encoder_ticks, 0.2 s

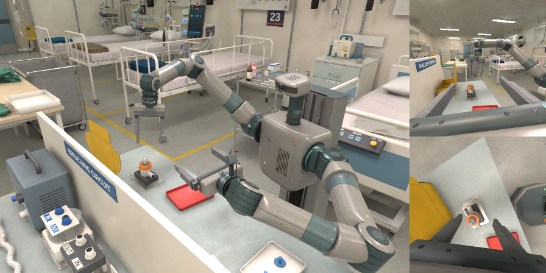R joints -34 143 42 90 -50 78 145, 621 -309 175, 12 5 -99, -92 38 -9, 89. L joints 92 51 -70 96 -21 51 -50, 605 97 279, -1 -100 -7, -99 0 15, 128. Torso joints 463. Base. Camera 996 791 755, -47 -77 -44, -86 52 1
1664,3670,2524,3073,1482,2933,3695,89,3091,2633,1251,3143,1810,2624,1477,128,463,0,0,2048

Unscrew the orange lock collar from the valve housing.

1554,3726,2609,2971,1463,3017,3826,85,3092,2633,1251,3144,1811,2624,1477,128,463,0,0,2048
